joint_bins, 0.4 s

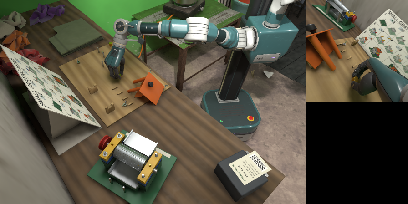R joints 138 47 79 61 88 77 98, 210 -782 843, 0 1 -100, 84 -55 0, 12, tips 16 31 124, 24 57 126, 6 60 125, -10 42 58, -22 41 53. Torso joints 397. Base. Camera 991 -667 1556, -64 4 -77, 8 100 -2

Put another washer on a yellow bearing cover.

126 129 131 129 129 126 126 0 128 128 128 128 128 128 128 128 128 128 128 128 128 128 128 128 128 128 128
